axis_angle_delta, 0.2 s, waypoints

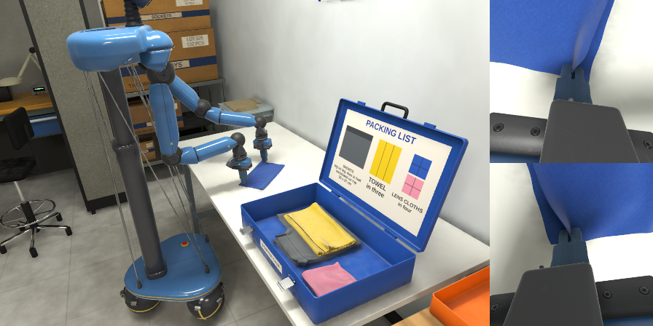R 399 -212 27, 6 -3 -100, 68 -73 7, 2. L 594 -31 27, 7 -4 -100, -68 73 -7, 2. Base. Camera -90 -1643 850, 30 85 -43, 93 -36 -7

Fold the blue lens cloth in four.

right position: -0.3 0.3 -0.7; rotation: 0.45 0.90 0.00 1.1; gripper: 0.0
left position: -0.3 0.4 -0.6; rotation: 0.42 0.91 0.02 0.9; gripper: 0.3
base: 0.0 0.0 0.0
